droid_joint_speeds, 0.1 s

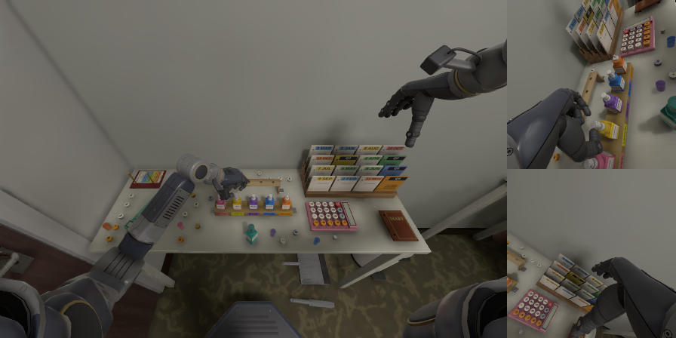R joints 68 92 -50 96 80 -96 24, 483 -342 435, 0 0 -100, 100 0 0, 96, tips 15 -12 123, 21 106 124, 4 106 125, -13 107 122, -28 104 102. L joints 34 38 -60 93 45 -75 -16, 503 65 123, 0 0 -100, -64 77 0, 14, tips 17 -27 107, 17 -67 108, 6 -43 74, -10 -40 66, -22 -39 59. Torso joints 635. Base. Head 0 48. Camera 112 0 694, 67 0 -74, 0 -100 0

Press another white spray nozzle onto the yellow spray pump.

[0.00, 0.00, 0.00, 0.01, 0.00, 0.00, 0.01, 0.00, 0.000, 0.000, 0.000, 0.000, 0.000, 0.000, 0.000, 0.000, 0.000, 0.000, 0.000, 0.000, 0.000, 0.000, 0.000, -0.29, -0.41, 0.05, 0.40, -1.59, -0.29, 2.01, 0.86, 0.000, 0.000, 0.000, 0.000, 0.000, 0.000, 0.000, 0.000, 0.000, 0.000, 0.000, 0.000, 0.000, 0.000, 0.000, 0.000, 0.000, 0.000, 0.00, 0.00, 0.00]
